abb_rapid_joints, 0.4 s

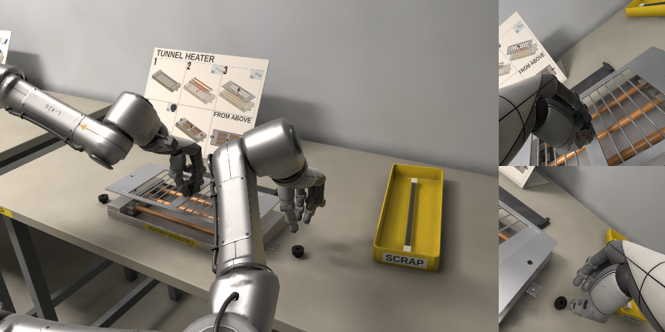R joints 37 86 -16 109 75 -77 35, 614 -512 82, 0 0 -100, 100 -6 0, 20, tips 16 32 134, 26 68 136, 7 69 135, -11 43 72. L joints 128 11 -103 82 91 -60 97, 630 -245 86, 0 -3 -100, -100 6 0, 11, tips 16 -37 133, 26 -63 135, 6 -66 135, -11 -42 62. Torso joints 526. Base. Camera -97 -836 605, 76 46 -46, 48 -87 -6
T_ROB_R: MoveAbsJ [36.9,86.3,-16.2,109.3,75.3,-77.2,35.2], vmax, fine, tool0;
T_ROB_R: g_MoveTo 20.4;
T_ROB_R: Set_thumb [15.5,32.1,134.2];
T_ROB_R: Set_index [25.7,68.5,135.7];
T_ROB_R: Set_middle [7.3,68.9,135.4];
T_ROB_R: Set_ring [-10.9,43.0,71.6];
T_ROB_L: MoveAbsJ [127.6,11.3,-102.7,82.3,91.0,-60.3,97.2], vmax, fine, tool0;
T_ROB_L: g_MoveTo 10.9;
T_ROB_L: Set_thumb [16.4,-37.3,133.4];
T_ROB_L: Set_index [26.1,-63.2,134.9];
T_ROB_L: Set_middle [6.5,-65.6,134.6];
T_ROB_L: Set_ring [-10.8,-42.3,61.9];
Set_torso [526.0];
Set_base [0.0,0.0,0.0];

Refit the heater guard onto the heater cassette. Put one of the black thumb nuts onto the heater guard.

T_ROB_R: MoveAbsJ [36.8,86.4,-16.2,109.4,75.3,-77.1,35.3], vmax, fine, tool0;
T_ROB_R: g_MoveTo 20.9;
T_ROB_R: Set_thumb [15.4,31.3,134.3];
T_ROB_R: Set_index [25.7,68.4,135.7];
T_ROB_R: Set_middle [7.3,69.0,135.4];
T_ROB_R: Set_ring [-10.9,43.0,71.7];
T_ROB_L: MoveAbsJ [126.7,10.4,-103.5,82.8,89.0,-59.5,99.4], vmax, fine, tool0;
T_ROB_L: g_MoveTo 0.0;
T_ROB_L: Set_thumb [13.3,-49.7,128.9];
T_ROB_L: Set_index [24.7,-57.3,133.1];
T_ROB_L: Set_middle [7.0,-59.3,132.3];
T_ROB_L: Set_ring [-10.9,-43.1,61.6];
Set_base [-0.1,0.1,0.0];
